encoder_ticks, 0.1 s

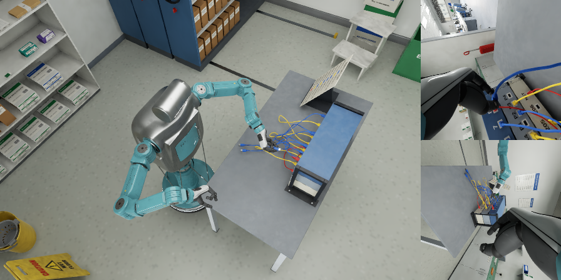R joints 100 70 -63 108 108 -64 -62, 515 -270 1190, 65 0 -76, 1 100 1, 14, tips 15 26 124, 15 68 126, 6 44 74. L joints 63 55 -56 117 37 -52 -28, 595 233 1025, 77 33 -55, -35 94 7, 2, tips 12 -35 124, 17 -59 125, 7 -45 63. Torso joints 299. Base. Camera 866 -601 2526, -35 39 -85, 82 56 -9
3184,2843,1328,3279,3273,1316,1337,14,15,26,124,15,68,126,6,44,74,2767,2677,1406,3376,2465,1453,1731,2,12,-35,124,17,-59,125,7,-45,63,299,0,0,2048

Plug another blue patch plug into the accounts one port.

3184,2843,1328,3279,3272,1316,1337,14,16,27,124,15,67,125,6,44,74,2690,2654,1403,3315,2415,1553,1759,0,15,-50,119,18,-45,120,7,-45,63,299,0,0,2048
